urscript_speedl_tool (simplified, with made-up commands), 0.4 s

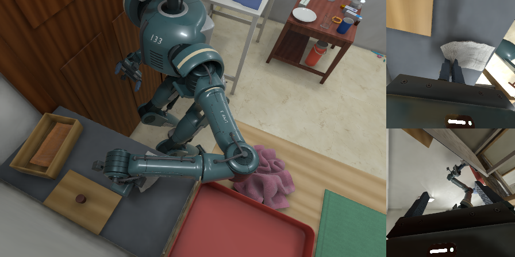R -273 792 715, 4 -28 -96, 62 76 -19, 110. L -150 719 210, 4 100 8, 43 -9 90, 7. Base. Camera 1567, 4 86 50, 100 -5 0

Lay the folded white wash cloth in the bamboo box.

right: speedl(in_tool([0.000, 0.000, 0.000, 0.00, 0.00, 0.00]), a=5)
right: rq_move(0)
left: speedl(in_tool([0.110, 0.117, -0.119, 0.07, 0.02, -0.12]), a=5)
left: rq_move(243)
set_base([0.000, 0.000, 0.000])
